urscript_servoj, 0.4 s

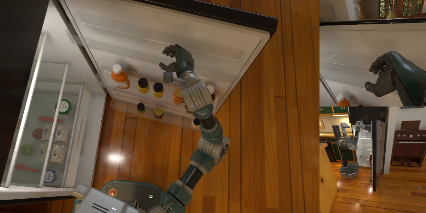R joints 83 34 -21 98 -123 95 -117, 596 -139 1023, 35 62 -70, 94 -25 25, 28, tips 15 25 124, 21 68 125, 4 69 125, -12 69 121, -27 71 109. Torso joints 350. Camera 169 -164 1827, 30 3 -95, 9 -100 0
servoj([1.4539, 0.5935, -0.3685, 1.7038, -2.1425, 1.6528, -2.0492])
rq_move(179)
set_thumb([0.015, 0.025, 0.124])
set_index([0.021, 0.068, 0.125])
set_middle([0.004, 0.069, 0.125])
set_ring([-0.012, 0.069, 0.121])
set_little([-0.027, 0.071, 0.109])
set_torso([0.350])

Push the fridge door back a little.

servoj([1.5703, 0.5744, -0.3755, 1.6137, -2.1244, 1.6693, -2.0495])
rq_move(143)
set_thumb([0.015, 0.017, 0.124])
set_index([0.021, 0.076, 0.125])
set_middle([0.004, 0.076, 0.125])
set_ring([-0.012, 0.076, 0.121])
set_little([-0.027, 0.078, 0.109])
